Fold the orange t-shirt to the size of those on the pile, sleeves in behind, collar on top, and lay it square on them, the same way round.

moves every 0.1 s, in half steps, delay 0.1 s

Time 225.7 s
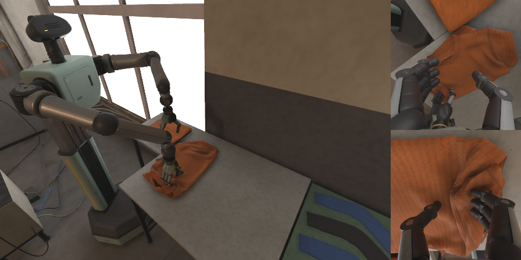C536 R457724429500600500440500420055t500463645i523536646m500536646r477536646e403605406 L454682492500600500597500523065t500542645i523459647m500459647r477459647e428581554

R492498494t500505500i500495500m500495500r500495500
R494498494t500505500i500495500m500495500r500495500
R494498496t500505500i500495500m500495500r500495500
R494498496t500505500i500495500m500495500r500495500
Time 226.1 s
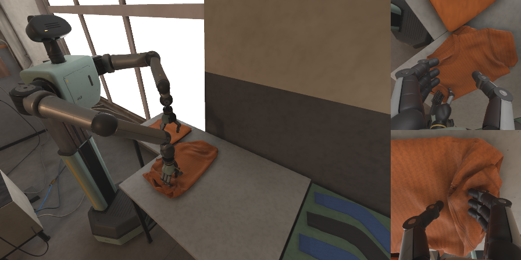C536 R457724428500600500440500420045t500468645i523531647m500531647r477530646e402604404 L454682492500600500597500523065t500542645i523459647m500459647r477459647e428581554

R494498494t500505500i500495500m500495500r500496500
R494498494t500505500i500495500m500495500r500496500
R492498494t500505500i500495500m500495500r500496500
R492498494t500505500i500495500m500495500r500496500
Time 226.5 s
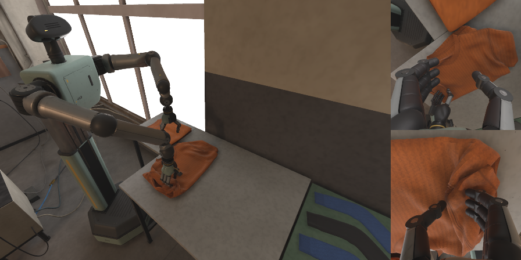C536 R456724427500600500440500420034t500473645i523525646m500525647r477525646e402604403 L454682492500600500597500523065t500542645i523459647m500459647r477459647e428581554

R494498494t500505500i500495500m500495500r500496500
R494498496t500505500i500495500m500495500r500496500
R494498496t500505500i500495500m500495500r500496500
Rt500505500i500495500m500495500r500496500
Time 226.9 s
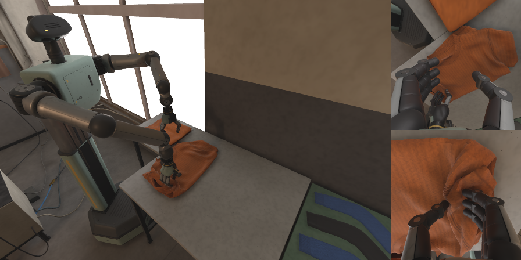C536 R455724426500600500440500420023t500479645i523519646m500519647r477520646e402604401 L454682492500600500597500523065t500542645i523459647m500459647r477459647e428581554

R494498498t500505500i500495500m500495500r500496500
R494498496t500505500i500495500m500495500r500496500
Rt500505500i500495500m500495500r500496500
R496498496t500505500i500495500m500495500r500496501
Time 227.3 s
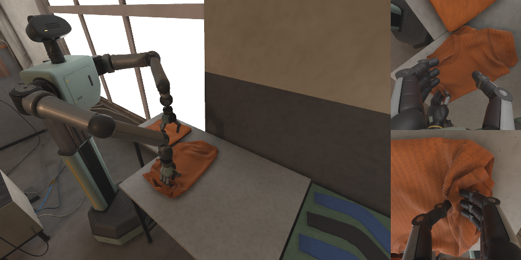C536 R455724425500600500440500420012t500484645i523514647m500514647r477516646e401603401 L454682492500600500597500523065t500542645i523459647m500459647r477459647e428581554

Rt500505500i500495500m500495500r500496501
Rt500505500i500495500m500495500r500496500
Rt500505500i500495500m500495500r500494500
Rt500505500i500495500m500495500r500494500
